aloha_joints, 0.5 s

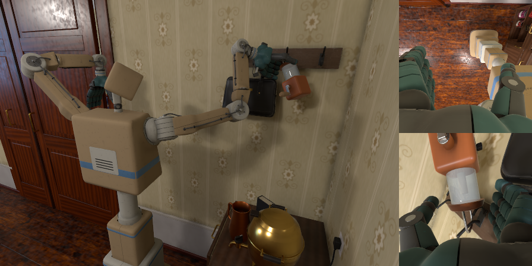R joints 75 67 81 1 -106 -88, 530 -697 1742, 47 -82 -34, 75 57 -35, 122, tips 0 -76 180, 43 72 183, 14 72 183, -14 72 183, -43 72 183. L joints 25 142 119 -32 90 -65, 280 337 1502, 0 0 -100, 0 -100 0, 156, tips 0 97 180, 43 -93 183, 14 -93 183, -14 -93 183, -43 -93 183. Torso joints 725. Camera -780 -718 1791, 88 34 -33, 36 -93 0
[0.445, 2.487, 2.081, -0.565, 1.565, -1.143, 1.00, 0.000, 0.097, 0.180, 0.043, -0.093, 0.183, 0.014, -0.093, 0.183, -0.014, -0.093, 0.183, -0.043, -0.093, 0.183, 1.308, 1.177, 1.420, 0.023, -1.854, -1.533, 0.78, 0.000, -0.076, 0.180, 0.043, 0.072, 0.183, 0.014, 0.072, 0.183, -0.014, 0.072, 0.183, -0.043, 0.072, 0.183, 0.725]

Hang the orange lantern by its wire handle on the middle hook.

[0.444, 2.484, 2.080, -0.567, 1.567, -1.142, 1.00, 0.000, 0.097, 0.180, 0.043, -0.093, 0.183, 0.014, -0.093, 0.183, -0.014, -0.093, 0.183, -0.043, -0.093, 0.183, 1.313, 1.173, 1.491, 0.018, -1.928, -1.539, 0.78, 0.000, -0.075, 0.180, 0.043, 0.073, 0.183, 0.014, 0.073, 0.183, -0.014, 0.072, 0.183, -0.043, 0.073, 0.183, 0.725]
